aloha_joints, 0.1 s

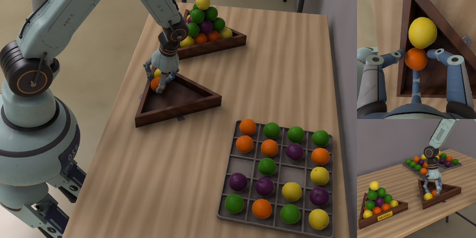R joints -42 31 114 10 37 48, 251 320 53, -24 6 -97, 94 -24 -25, 53, tips 0 -35 146, 30 17 146, -30 16 146. Torso joints 263. Base. Camera 614 -895 1113, -17 69 -70, 97 24 0
[-0.736, 0.542, 1.988, 0.175, 0.649, 0.845, 0.37, 0.000, -0.035, 0.146, 0.030, 0.017, 0.146, -0.030, 0.016, 0.146, 0.263, 0.000, 0.000, 0.000]

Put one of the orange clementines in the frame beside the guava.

[-0.734, 0.539, 1.988, 0.174, 0.652, 0.845, 0.39, 0.000, -0.035, 0.146, 0.030, 0.017, 0.146, -0.031, 0.017, 0.146, 0.263, 0.000, 0.000, 0.000]
